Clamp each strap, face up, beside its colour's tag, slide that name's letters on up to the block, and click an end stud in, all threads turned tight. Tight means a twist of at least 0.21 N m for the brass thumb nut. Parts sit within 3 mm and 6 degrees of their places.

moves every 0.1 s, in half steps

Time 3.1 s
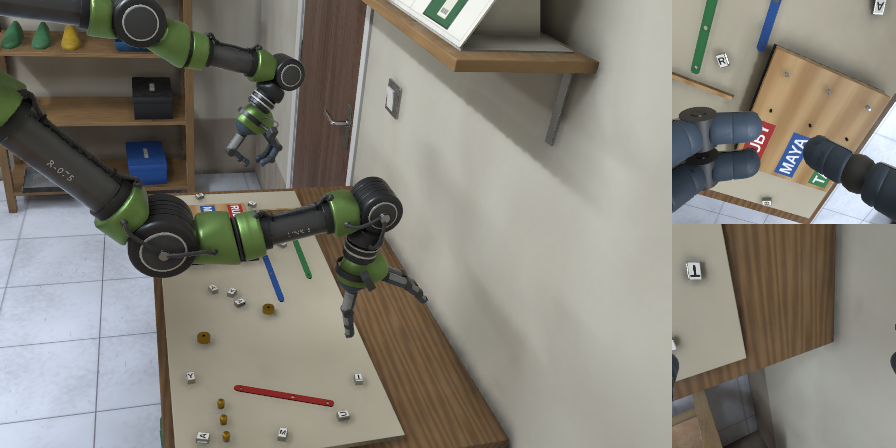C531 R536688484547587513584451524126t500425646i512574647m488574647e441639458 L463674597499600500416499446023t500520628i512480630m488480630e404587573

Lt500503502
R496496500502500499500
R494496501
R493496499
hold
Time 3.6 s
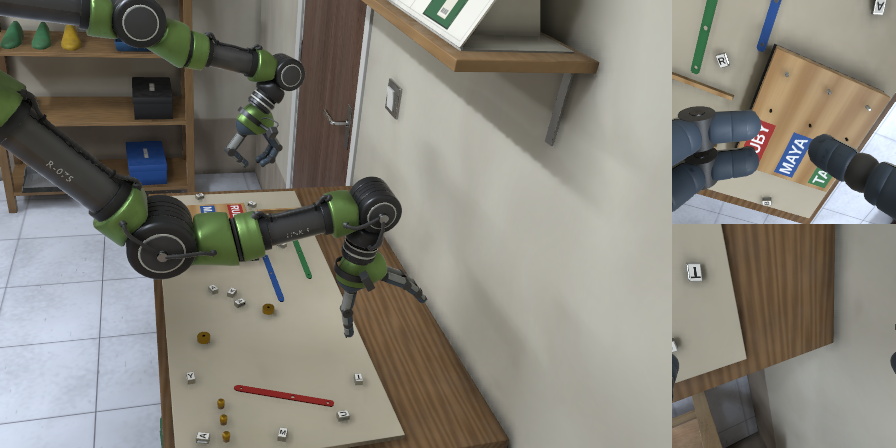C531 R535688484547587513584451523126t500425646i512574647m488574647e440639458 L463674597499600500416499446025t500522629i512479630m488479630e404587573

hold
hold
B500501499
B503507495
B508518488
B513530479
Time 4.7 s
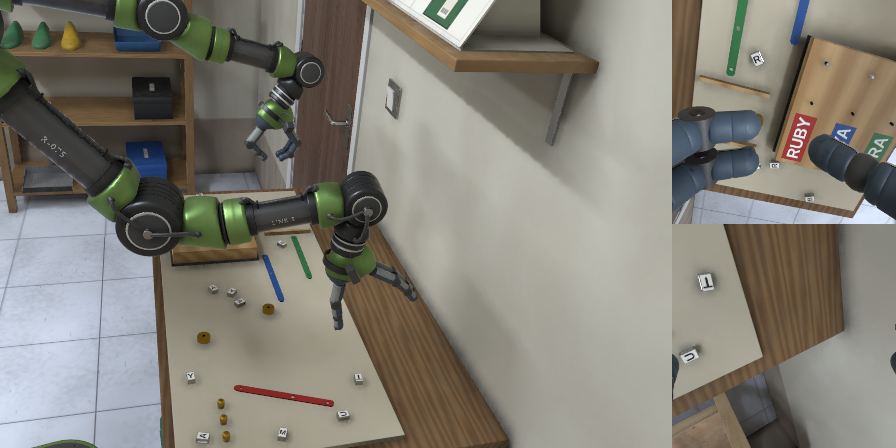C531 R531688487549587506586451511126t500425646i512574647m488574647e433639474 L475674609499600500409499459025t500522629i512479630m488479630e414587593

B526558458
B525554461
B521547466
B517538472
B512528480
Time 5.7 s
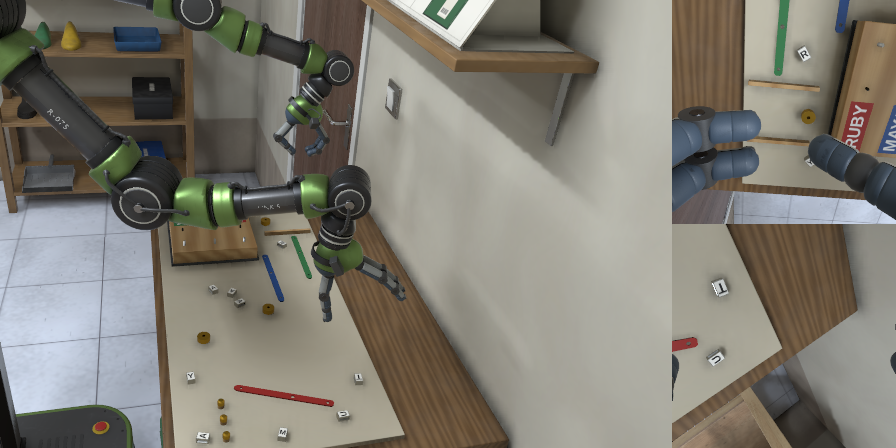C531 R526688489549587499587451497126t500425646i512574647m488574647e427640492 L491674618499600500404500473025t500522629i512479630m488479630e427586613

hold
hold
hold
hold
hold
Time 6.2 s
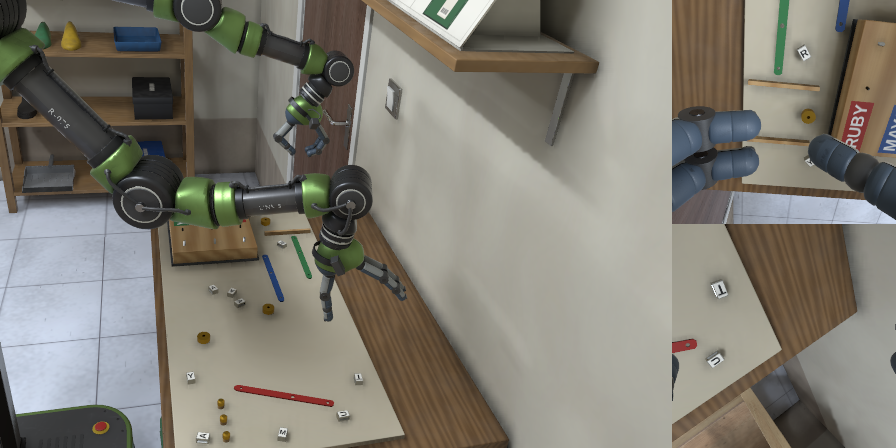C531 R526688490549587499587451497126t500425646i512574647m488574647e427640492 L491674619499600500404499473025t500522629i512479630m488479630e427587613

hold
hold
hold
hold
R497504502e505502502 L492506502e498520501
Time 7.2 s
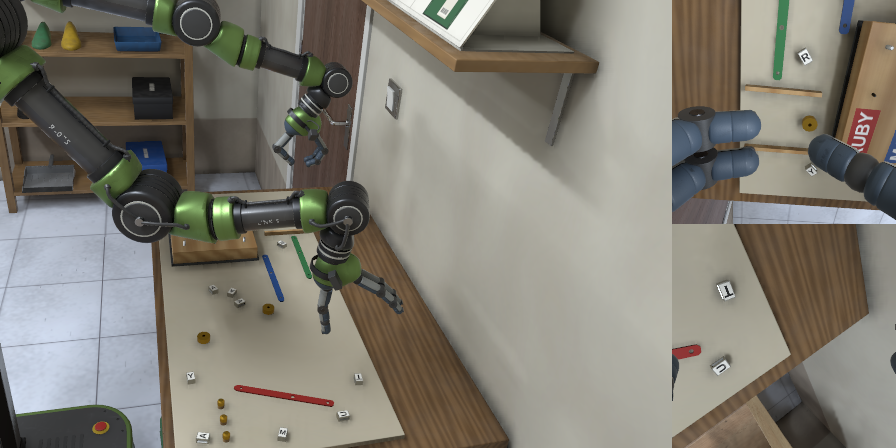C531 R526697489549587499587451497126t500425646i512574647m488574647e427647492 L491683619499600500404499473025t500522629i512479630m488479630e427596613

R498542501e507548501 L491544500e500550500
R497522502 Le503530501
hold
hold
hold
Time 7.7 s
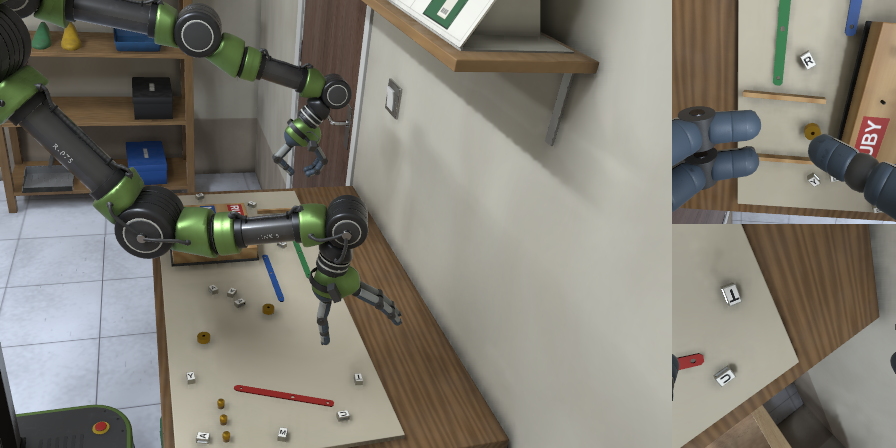C531 R526702489549587499587451497126t500425646i512574647m488574647e427654492 L491688619499600500404499473025t500522629i512479630m488479630e427601613

hold
hold
hold
L505508488495512491500
L519518476489526483500
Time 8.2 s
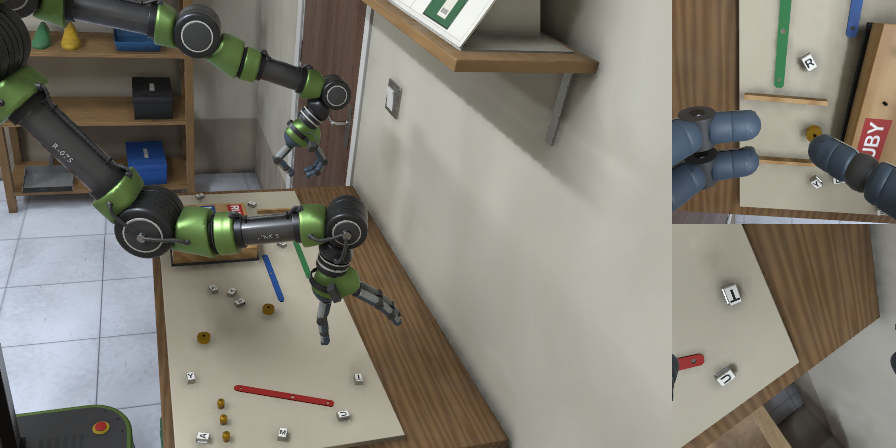C531 R526702489549587499587451497126t500425646i512574647m488574647e427654492 L492689618501600499403501476025t500522629i512479630m488479630e427601613

L537536452480550468500
L550548433473570456500
L554552415468592447500
L549550411471600448500
L529534433480578461500
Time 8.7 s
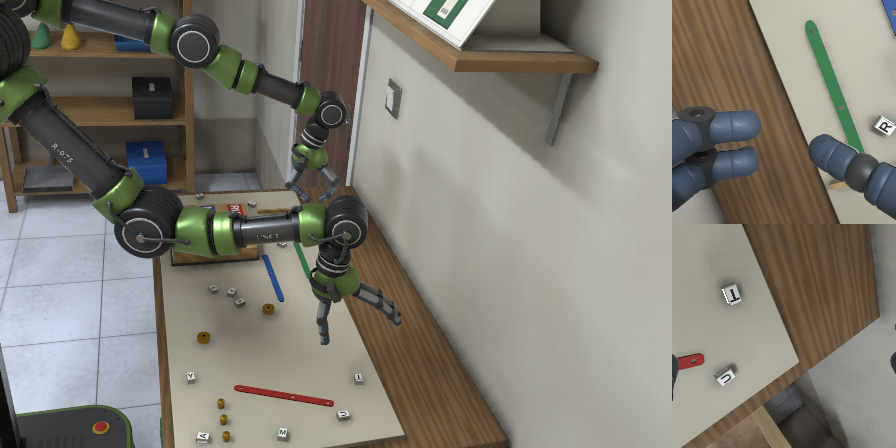C531 R526702489549587499587451497126t500425646i512574647m488574647e427654492 L504700602524593471410532529025t500522629i512479630m488479630e427606608

hold
hold
hold
L491498500
hold
hold
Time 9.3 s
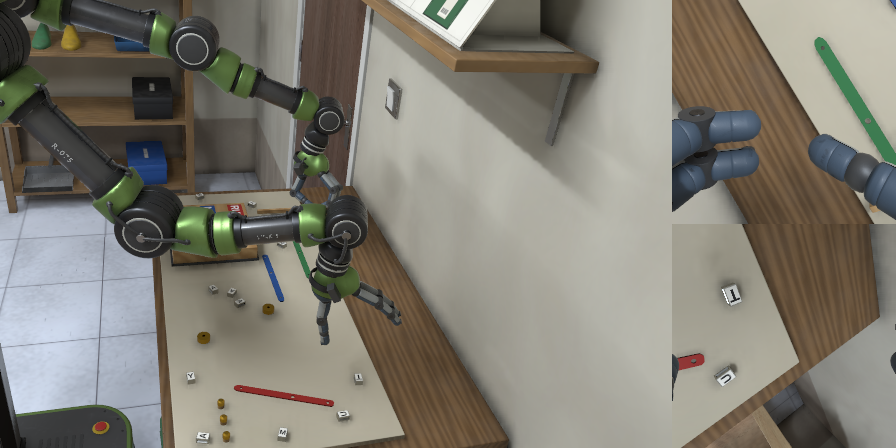C531 R526702489549587499587451497126t500425646i512574647m488574647e427654492 L505701599526590466416538538025t500522629i512479630m488479630e427607606

hold
hold
L493496499499504498500
L496500493498510497500
L499504487497518490500
L502512478497530486500
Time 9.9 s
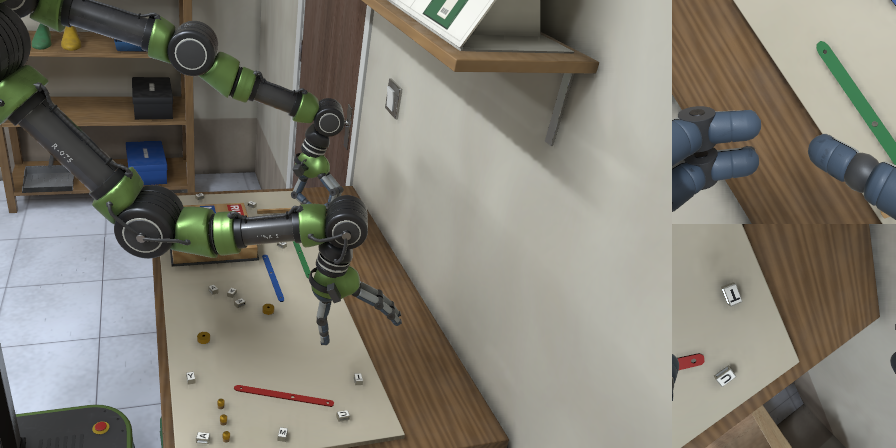C531 R526702489549587499587451497126t500425646i512574647m488574647e427654492 L506702597526589463419541543025t500522629i512479630m488479630e426609606

L504514470495540482500e483548489
L502520462495552478500e475582484
L499522457495562475500e468590484
L491524455498574471500e463588482
L481528453501582470500
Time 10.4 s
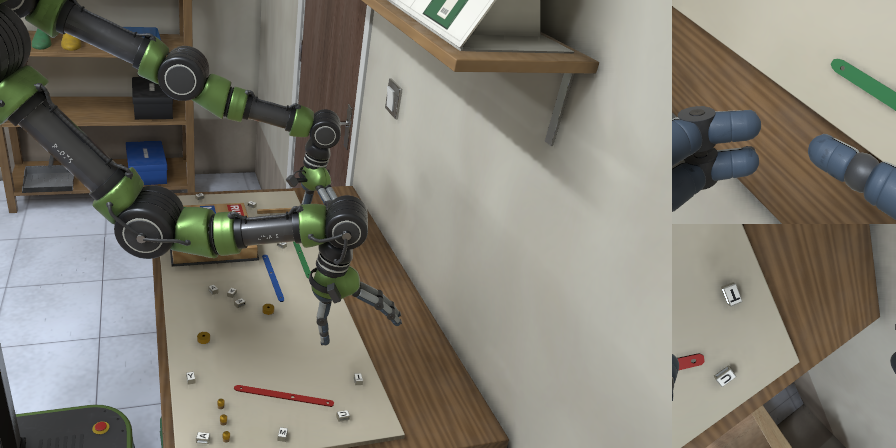C531 R526702489549587499587451497126t500425646i512574647m488574647e427654492 L507707589521584450452554570025t500522629i512479630m488479630e421623603

L470528455503590469500
L460528461508594468500
L450526468512598468500
L443526477519600469500
L439522488524600469500
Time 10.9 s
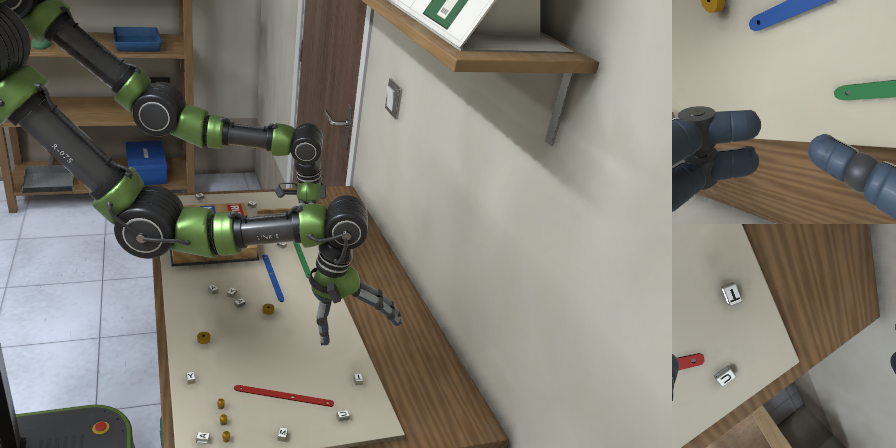C531 R526702489549587499587451497126t500425646i512574647m488574647e427654492 L498713581503586448521550584025t500522629i512479630m488479630e408644598

L433518498529596470500
L431514508533592473500
L434508516537586475500
L439500522537580477500
L444494527538572479500
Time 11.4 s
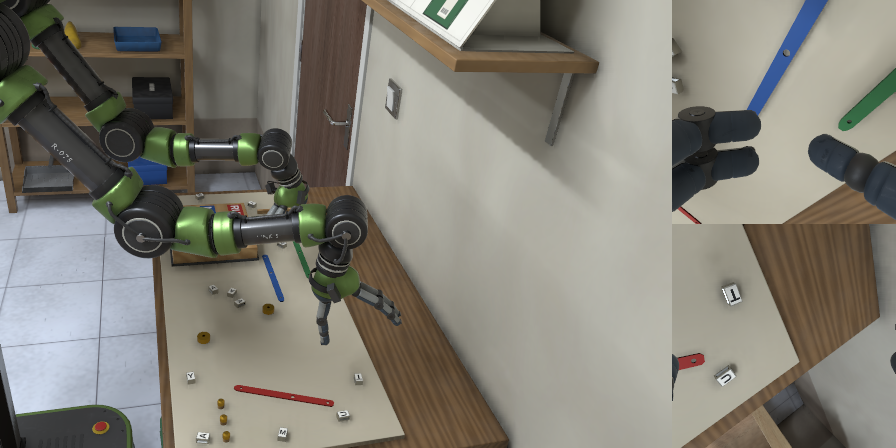C531 R526702489549587499587451497126t500425646i512574647m488574647e428654492 L485716584494596473577521560025t500522629i512479630m488479630e389661596

L449488528538562481500
L456486527535552485500
L464484522530542488500
L472486520522532490500
L480488513515520494500
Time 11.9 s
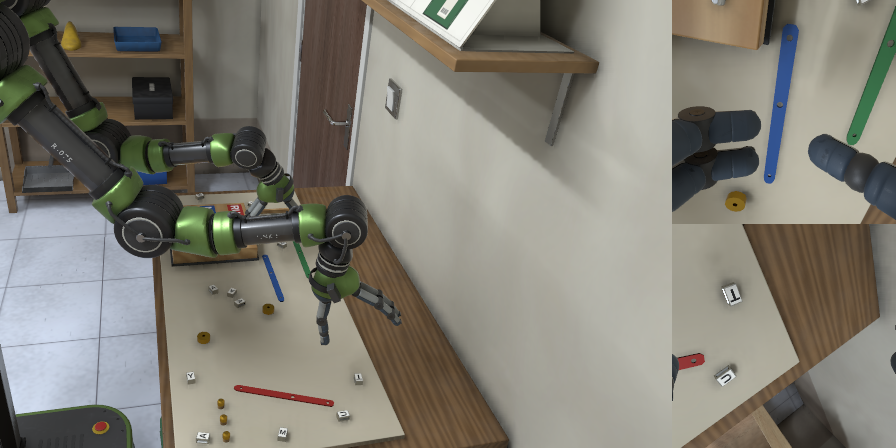C531 R526702489549587499587451497126t500425646i512574647m488574647e428654492 L477713589499600497595502532025t500522629i512479630m488479630e376668596

L489492509509512495500
hold
hold
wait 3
L495498503
hold
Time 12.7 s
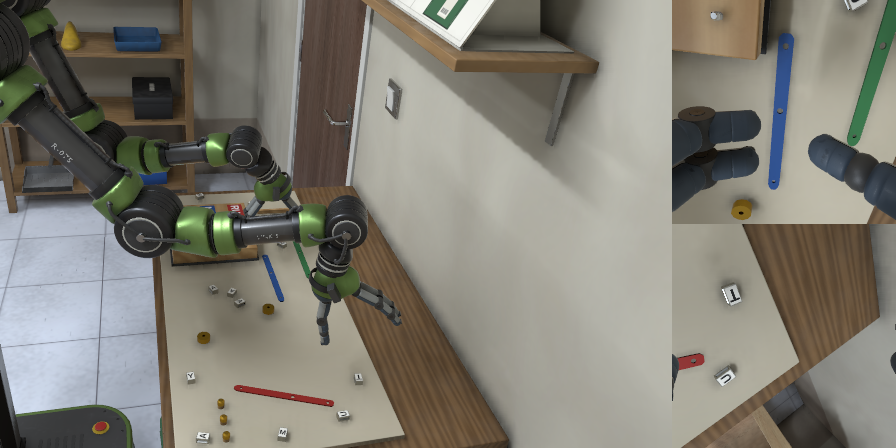C531 R526702489549587499587451497126t500425646i512574647m488574647e428654492 L476713590500600500596500529025t500522629i512479630m488479630e374669596

L495498503
hold
hold
L497518502
L497538502
L497568502
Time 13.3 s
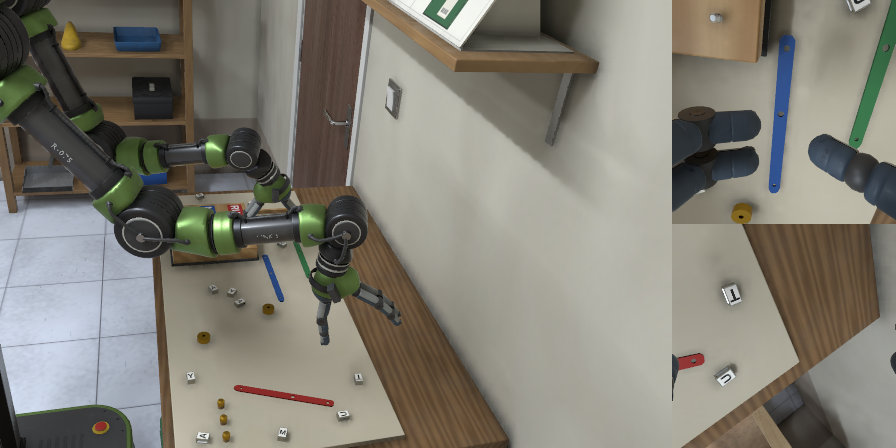C531 R526702489549587499587451497126t500425646i512574647m488574647e428654492 L476715590500600500596500529025t500522629i512479630m488479630e373670596

L497582502
L497578502
L497560499500500500500
L497534499
hold
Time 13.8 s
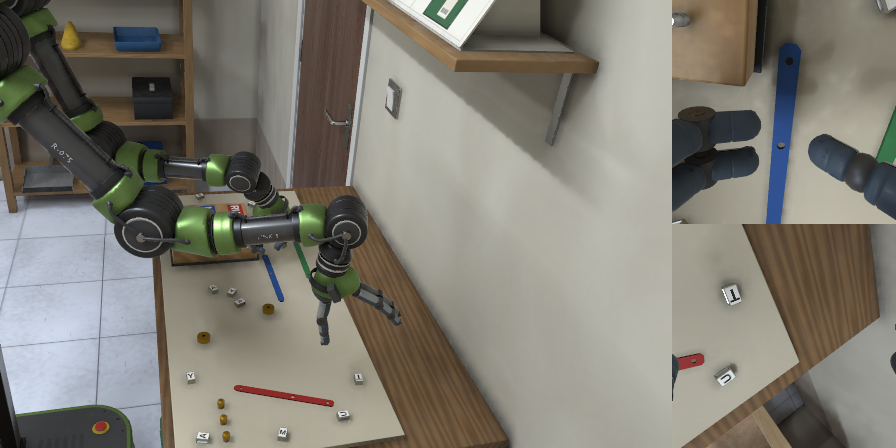C531 R526702489549587499587451497126t500425646i512574647m488574647e428654492 L476730590500600500596500529025t500522629i512479630m488479630e373670596

hold
hold
hold
L499514503
L497530504
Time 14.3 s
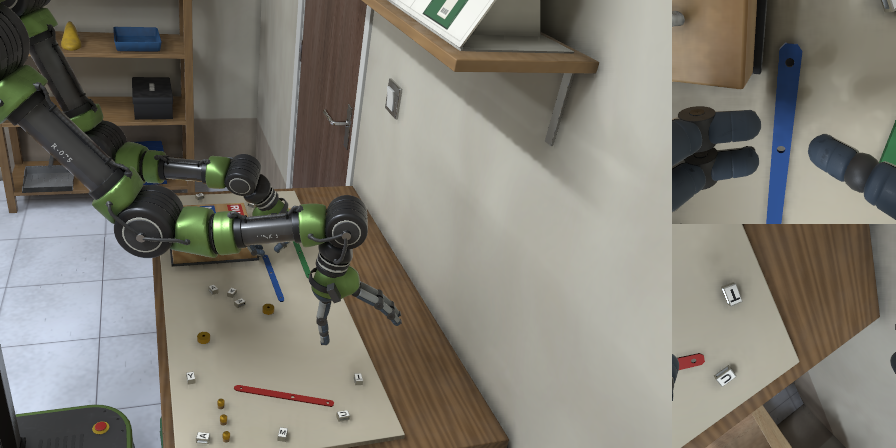C531 R526702489549587499587451497126t500425646i512574647m488574647e428654492 L476731590500600500596500529025t500522629i512479630m488479630e373670596

L497546504
L497550502
L497544502
L498534501
L498520501
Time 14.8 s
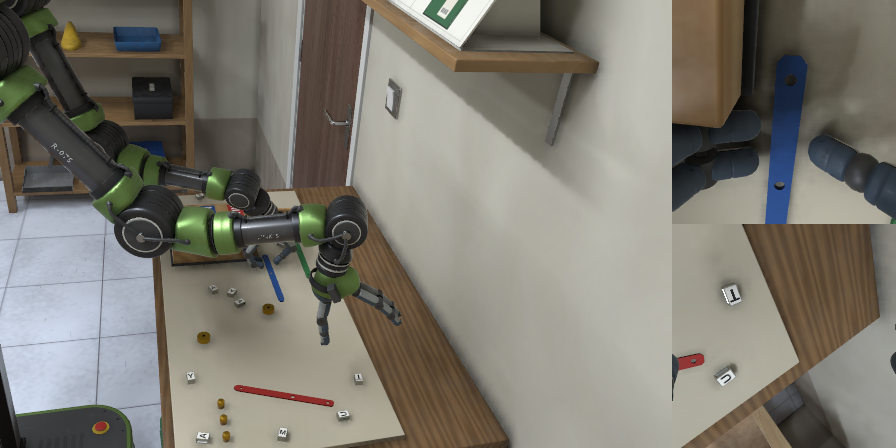C531 R526702489549587499587451497126t500425646i512574647m488574647e428654492 L476740590500600500596500529025t500522629i512479630m488479630e374669596

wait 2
Lt500501501
hold
Lt500502501
Lt500496501i500505500m500505500
hold
Li500505500m500505500
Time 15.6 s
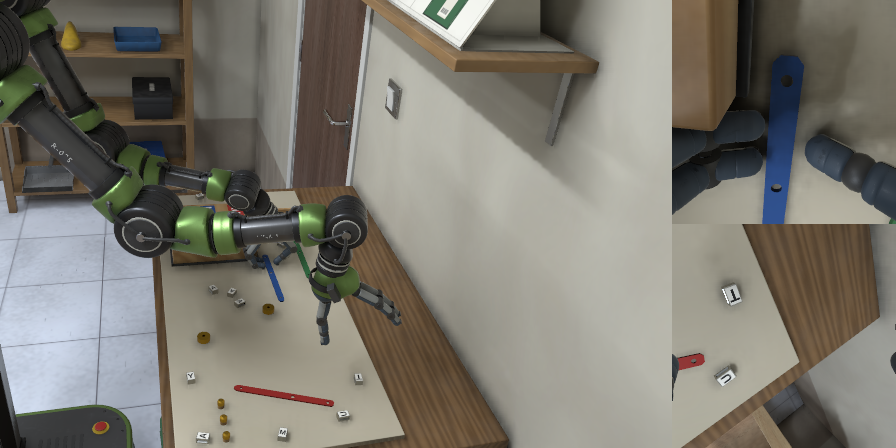C531 R526702489549587499587451497126t500425646i512574647m488574647e428654492 L476741590501600500596499529020t500519629i512482631m488482631e374669596

Lt500496500i500505500m500505500
Lt500495500i500505500m500505500
Li500505500m500505500
Lt500496501i500505500m500505500
Lt500496501i500505500m500505500
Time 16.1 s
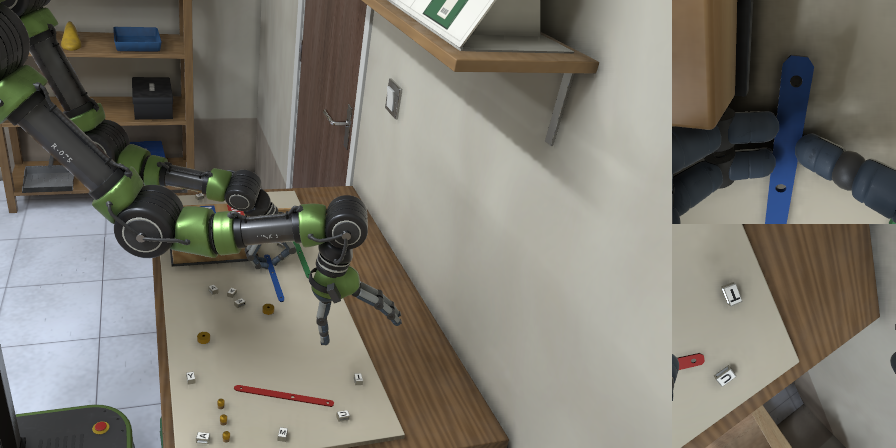C531 R526702489549587499587451497126t500425646i512574647m488574647e428654492 L476741590501600500596499529008t500515629i512489631m488489631e374669596

Lt500498501i500505500m500501500
Lt500499499i500501499m500501499
Lt500497498i500503498m500503498
Lt500494496i500505496m500505497
L494492501t500493496
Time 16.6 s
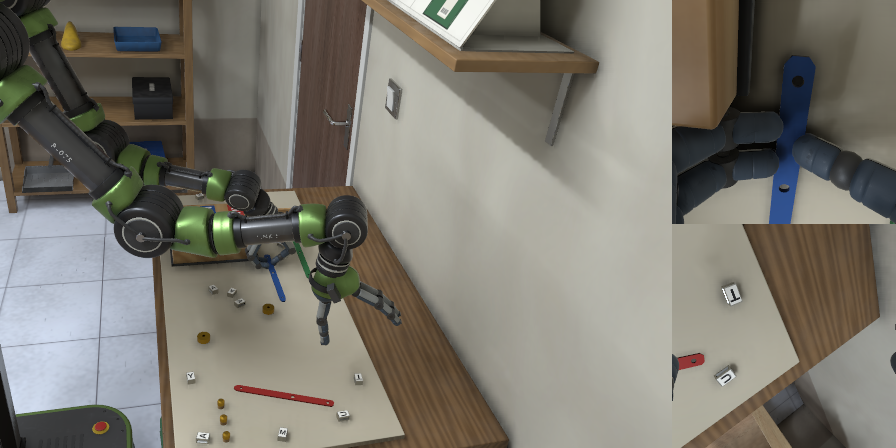C531 R526702489549587499587451497126t500425646i512574647m488574647e428654492 L476741590500600500596500529006t500513628i512491631m488491630e374669596

L494470501i500506497m500506497
L492434502
L489398504
L458390514500502500500
L415406529
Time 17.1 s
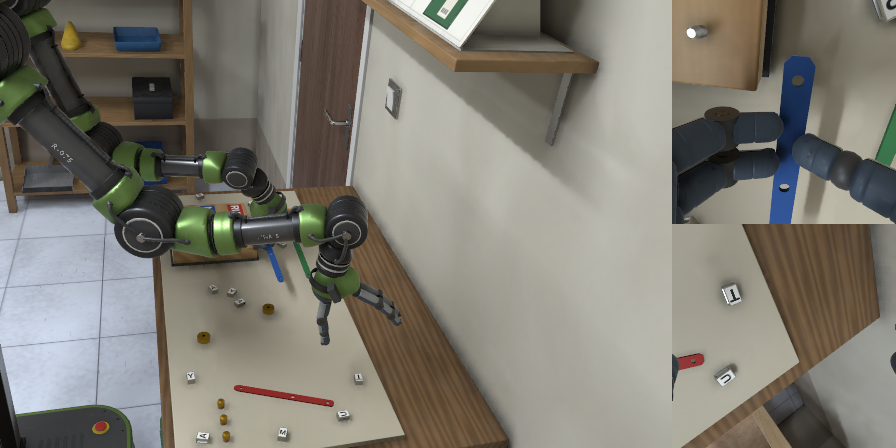C531 R526702489549587499587451497126t500425646i512574647m488574647e428654492 L473725591501600500596499529005t500513628i512491631m488491630e370671596

L373440543500504500500
L349468554
L343490555
L348502552500502500500
L373512543
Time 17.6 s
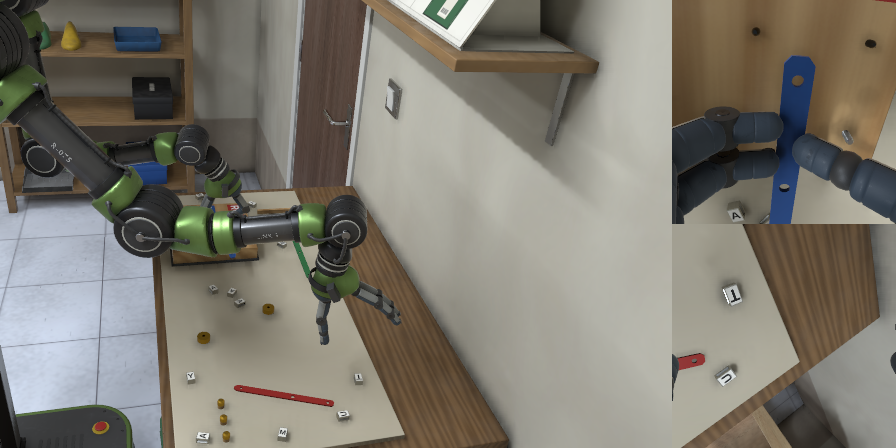C531 R526702489549587499587451497126t500425646i512574647m488574647e428654492 L442719602501600500596499527005t500513628i512491631m488491630e342678600

L408516533501502502500
L444516519
L472510511
L489506504
hold
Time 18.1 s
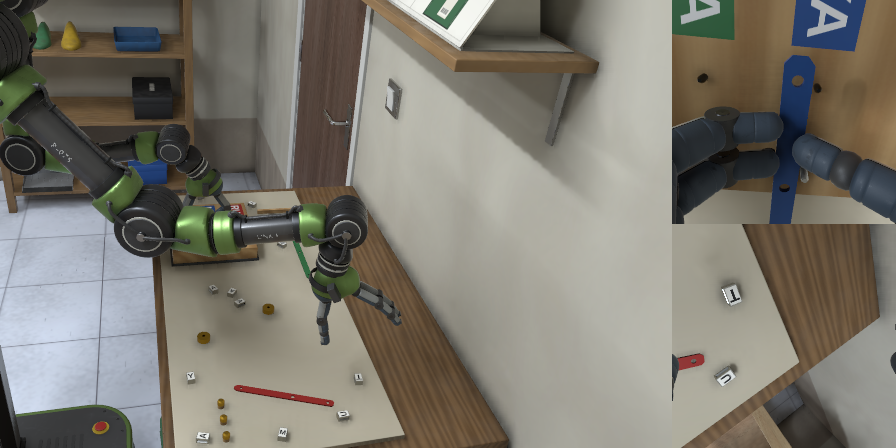C531 R526702489549587499587451497126t500425646i512574647m488574647e428654492 L433722605500600500597499526005t500513628i512491631m488491630e330678601

hold
hold
L513508495
L528516489
L530522488
L520522491
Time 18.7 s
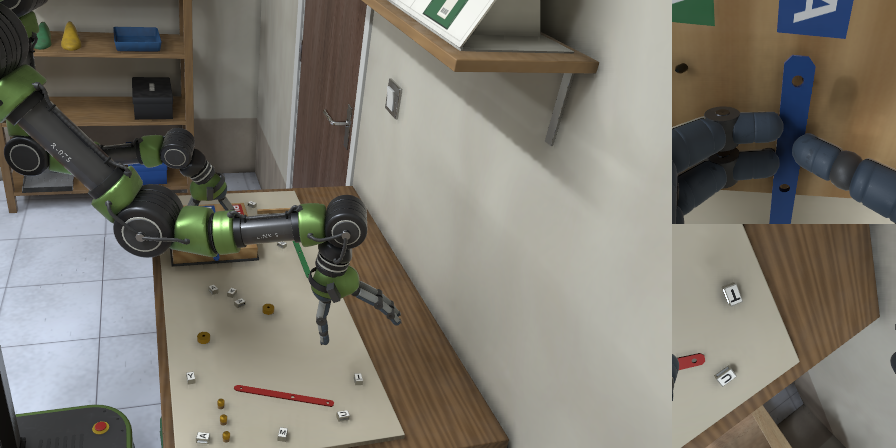C531 R526702489549587499587451497126t500425646i512574647m488574647e428654492 L436724604500600501597500526005t500513628i512491631m488491630e333678601

L507518496
L502516499
L498510501499500498500
hold
hold
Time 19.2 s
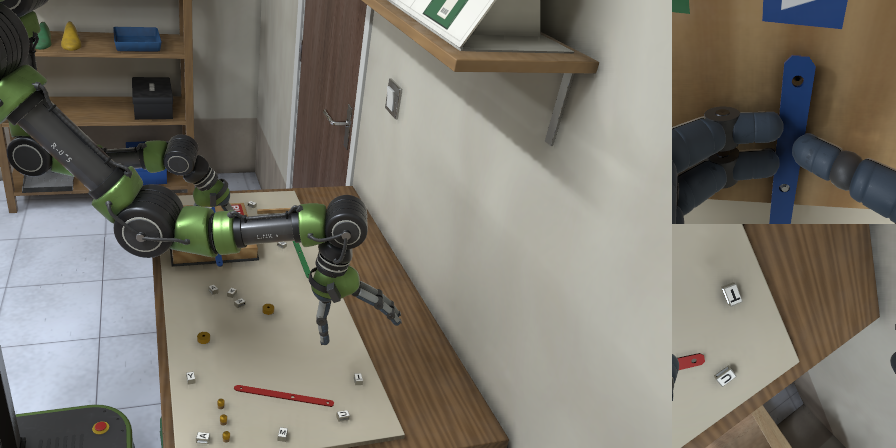C531 R526702489549587499587451497126t500425646i512574647m488574647e428654492 L438728603501600500597499526005t500513628i512491631m488491630e334678601

hold
L498504501
L498510501
L497512499
L497512499t500493497m500507496
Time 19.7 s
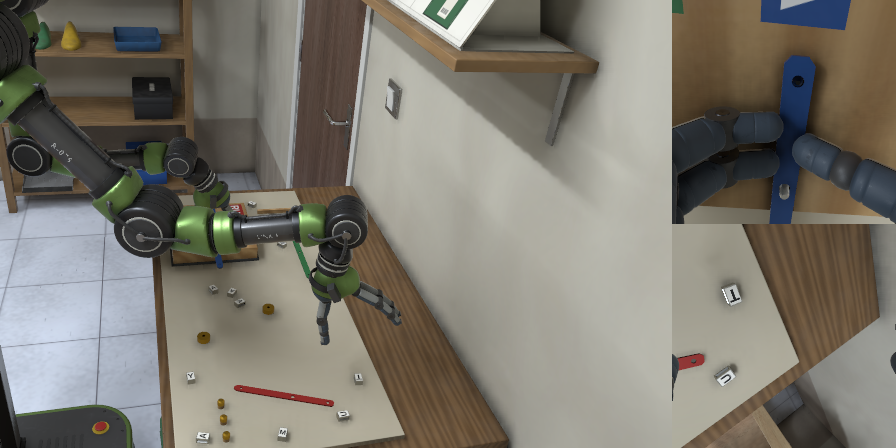C531 R526702489549587499587451497126t500425646i512574647m488574647e428654492 L438729603501600500597499526005t500513628i512491631m488491630e334678601

hold
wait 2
Lt500494497i500504498m500505497
Lt500498499i500501499m500502499
Lt500501500i500499500m500499500
Lt500502500i500498500m500498500
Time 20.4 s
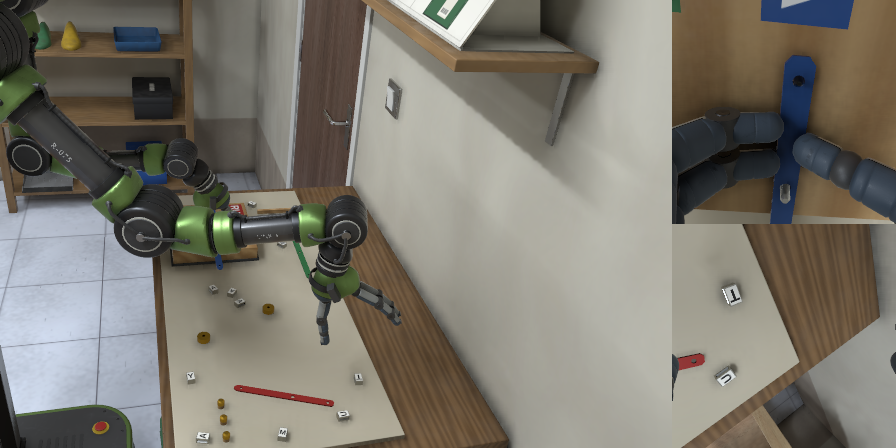C531 R526702489549587499587451497126t500425646i512574647m488574647e428654492 L438730603501600500597499526006t500514629i512491631m488491630e334678601

Lt500504500i500496500m500496500
Lt500505500i500495500m500495500
Lt500510500i500490500m500490500
Lt500509500
Lt500506501
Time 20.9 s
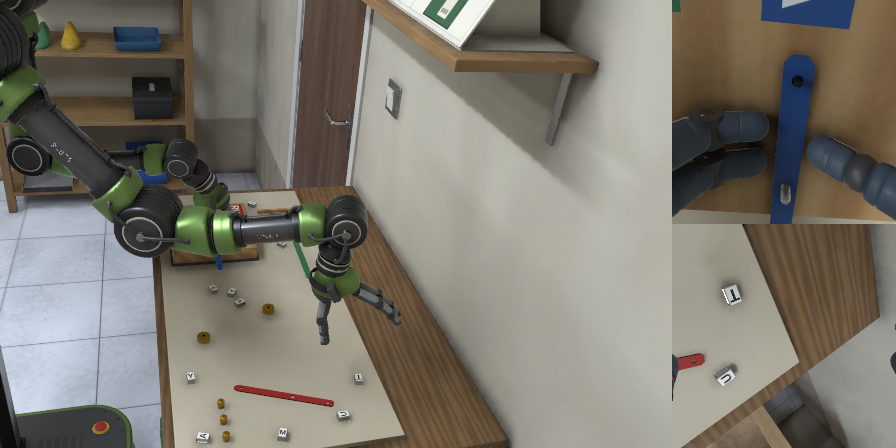C531 R526702489549587499587451497126t500425646i512574647m488574647e428654492 L438730603501600500597499526024t500523629i512482631m488482630e334678601

Li500497500
hold
hold
L498496501
L504478503
L517458502t500499500
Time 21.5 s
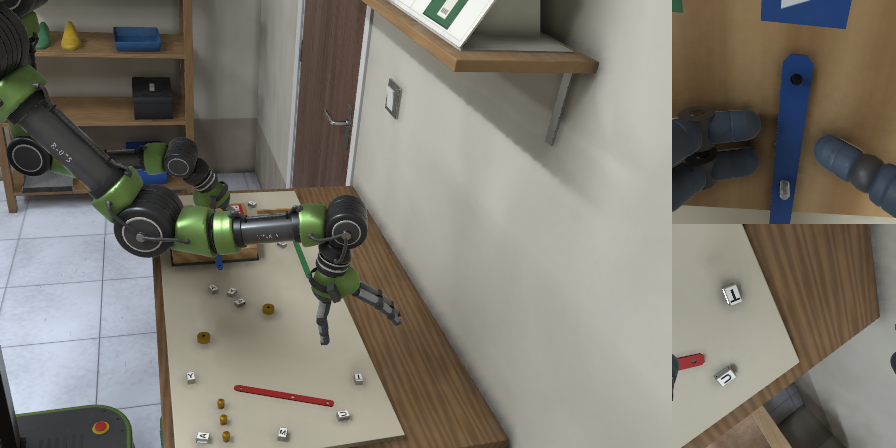C531 R526702489549587499587451497126t500425646i512574647m488574647e428654492 L438728603501600500597499526029t500525630i512479631m488479630e334678601

L559452504t500497500
L607460502
L646478503
L665490504
L669502507
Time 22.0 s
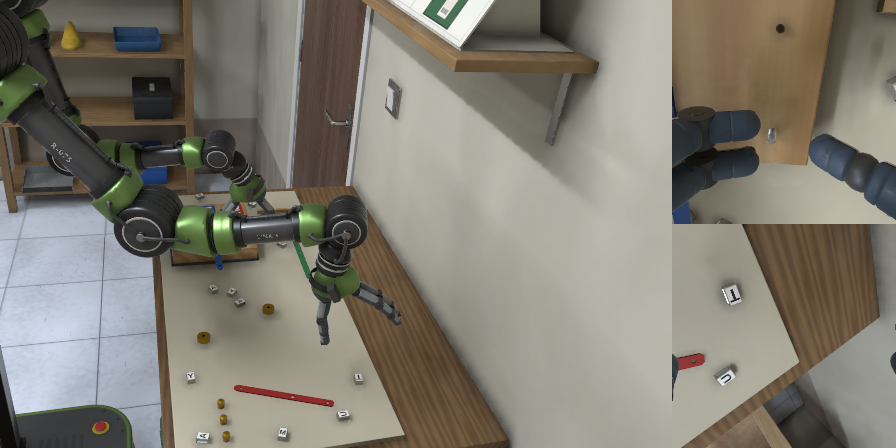C531 R526702489549587499587451497126t500425646i512574647m488574647e428654492 L464723604500600500597500526026t500522630i512479631m488479630e356675600

L664510507500500500500
L650522506
L630530503
L598532503
L567528502
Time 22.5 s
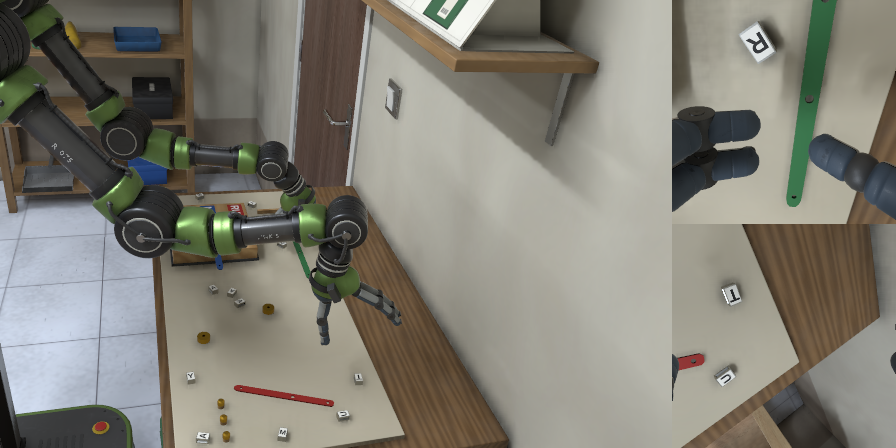C531 R526702489549587499587451497126t500425646i512574647m488574647e428654492 L493728605499600500597501526026t500522630i512479631m488479630e388662600

L535518501
L514508501
hold
hold
hold
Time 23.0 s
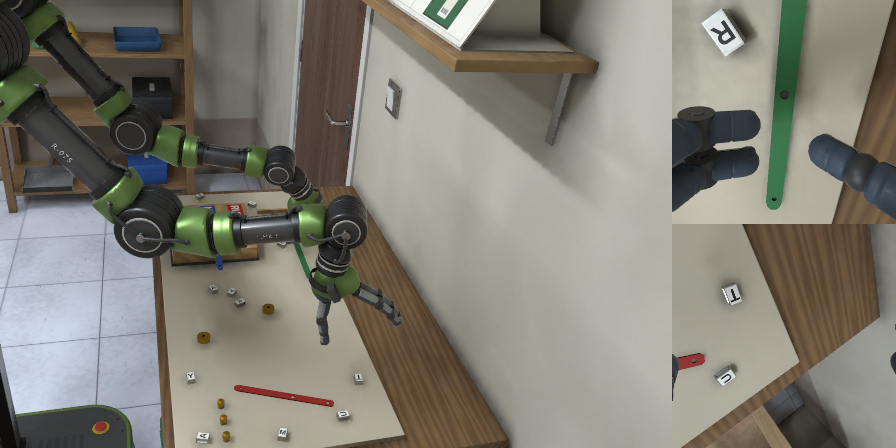C531 R526702489549587499587451497126t500425646i512574647m488574647e427654492 L496730605500600500597500526026t500522630i512479631m488479630e394658600

hold
L496516500
L496532500
L496546500
L496548500
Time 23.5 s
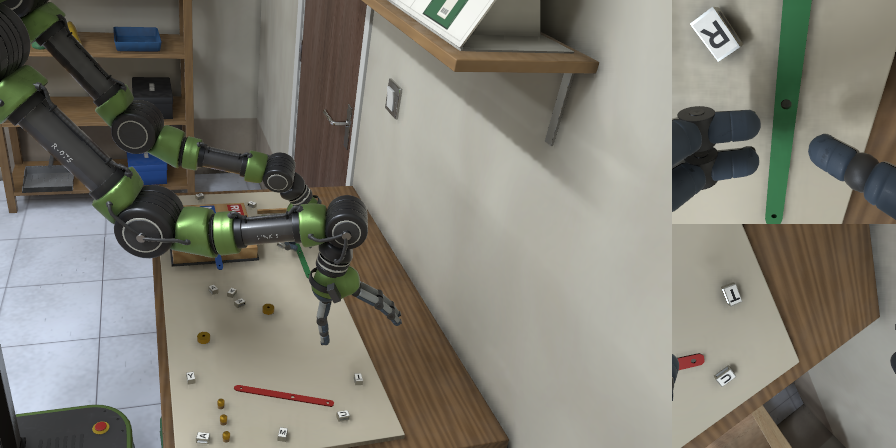C531 R526702489549587499587451497126t500425646i512574647m488574647e428654492 L496736605500600500597500526026t500522630i512479631m488479630e395657600

L496542500
L496530500
L496518500
hold
hold
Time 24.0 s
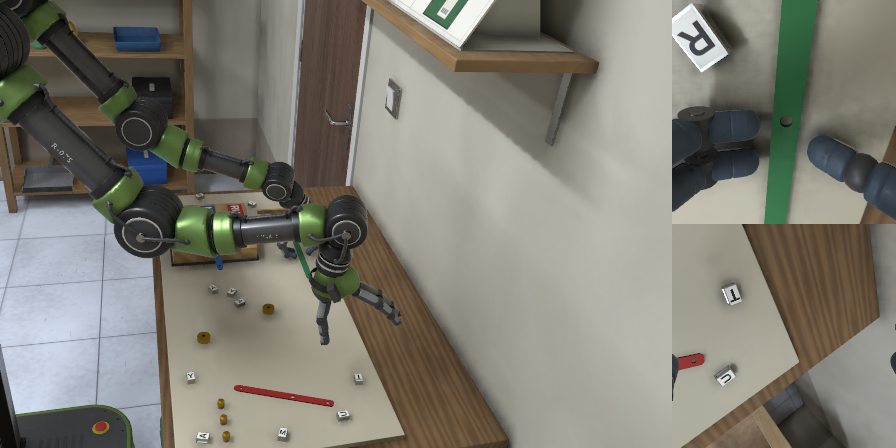C531 R526702489549587499587451497126t500425646i512574647m488574647e428654492 L496741605500600500597499526025t500521629i512479631m488479630e397655600

hold
Lt500501501
hold
Lt500496501i500505500m500505500
hold
Lt500496500i500505500m500505500
Lt500495500i500505500m500505500
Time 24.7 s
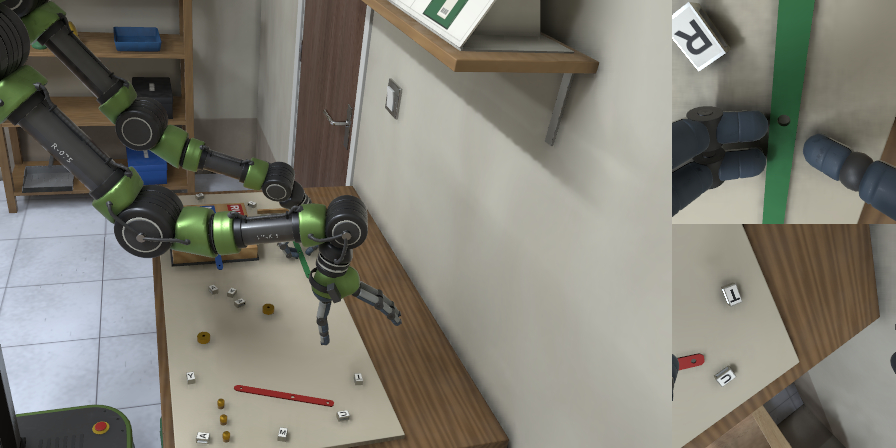C531 R526702489549587499587451497126t500425646i512574647m488574647e428654492 L496740605501600500597499526018t500519629i512483631m488484630e397655600

Lt500495500i500505500m500505500
Lt500495500i500505500m500505500
Lt500495500i500505500m500505500
Lt500496500i500505500m500505500
Lt500501501i500502500m500500501
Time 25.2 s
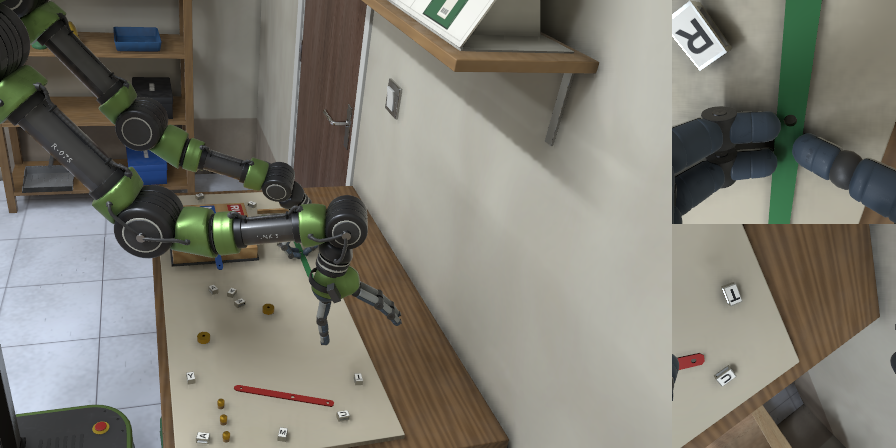C531 R526702489549587499587451497126t500425646i512574647m488574647e428654492 L496740604501600500597499526006t500513629i512489631m488490631e397655600

Lt500498499i500502499m500502499
Li500502498m500502498
Lt500496498i500503498m500503498
L495490503t500497499
L495470503
L492440502t500496498i500504498m500504498
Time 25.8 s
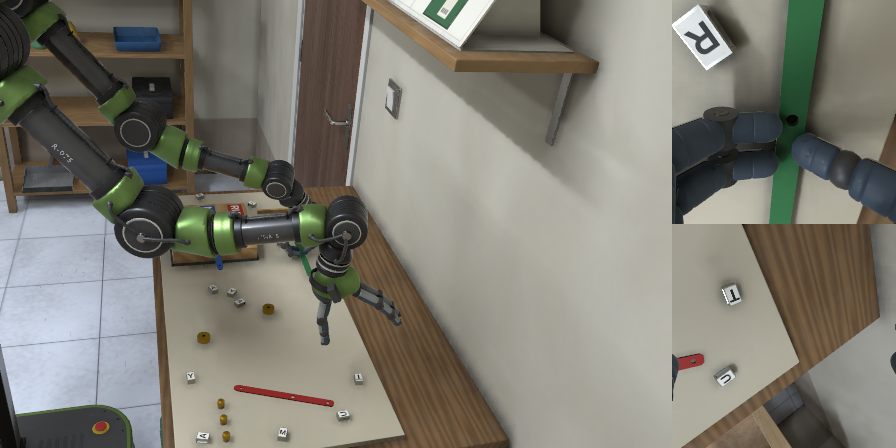C531 R526702489549587499587451497126t500425646i512574647m488574647e428654492 L496738605500600500597500526006t500513629i512490631m488490631e396656600

L486412499
L461408492t500494497
L429426483
L392454475t500493496i500505497m500505497
L363474468
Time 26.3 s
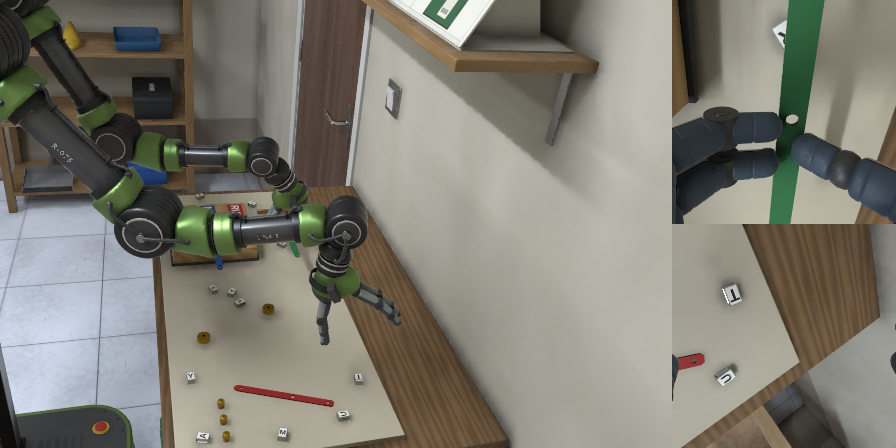C531 R526702489549587499587451497126t500425646i512574647m488574647e427654492 L484723602501600500597499526005t500513629i512490631m488490631e382666600

L345486465
L337494462t500492495i500506497m500506497
L335498463
L334500462
L340502463
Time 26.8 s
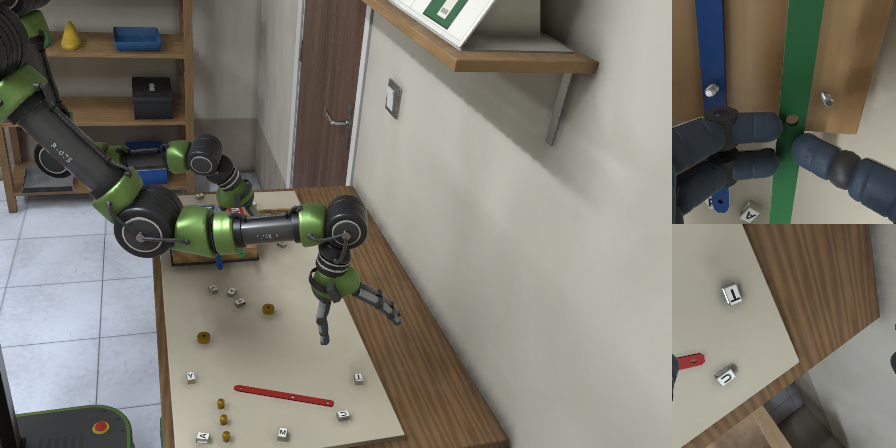C531 R526702489549587499587451497126t500425646i512574647m488574647e428654492 L450722593501600500597499526005t500513629i512490631m488490631e350677599

L348502465
L372502471
L402500479
L438500487
hold
